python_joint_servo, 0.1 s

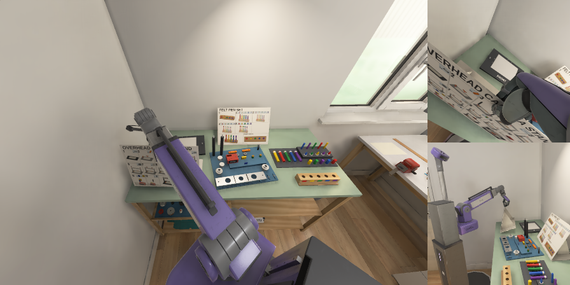R joints 9 107 45 -12 -93 38, 584 -99 1112, -21 24 -95, 62 -72 -32, 0, tips 15 40 121, 22 53 120, 6 53 121, -8 28 69, -16 29 61. Torso joints 683. Base. Head -49 44. Camera 11 109 1667, 48 -54 -69, -75 -66 0
arm.servo_j([0.156, 1.870, 0.045, -0.206, -1.623, 0.670])
arm.gripper.move(0.000)
arm.move_thumb(0.015, 0.040, 0.121)
arm.move_index(0.022, 0.053, 0.120)
arm.move_middle(0.006, 0.053, 0.121)
arm.move_ring(-0.008, 0.028, 0.069)
arm.move_little(-0.016, 0.029, 0.061)
torso.move(0.683)
base.move(0.000, 0.000, 0.000)
head.move(-0.847, 0.759)

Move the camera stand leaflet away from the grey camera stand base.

arm.servo_j([0.143, 1.884, 0.042, -0.226, -1.654, 0.745])
arm.move_thumb(0.019, 0.066, 0.107)
arm.move_index(0.020, 0.040, 0.115)
arm.move_middle(0.005, 0.041, 0.115)
arm.move_ring(-0.008, 0.028, 0.066)
arm.move_little(-0.015, 0.030, 0.064)
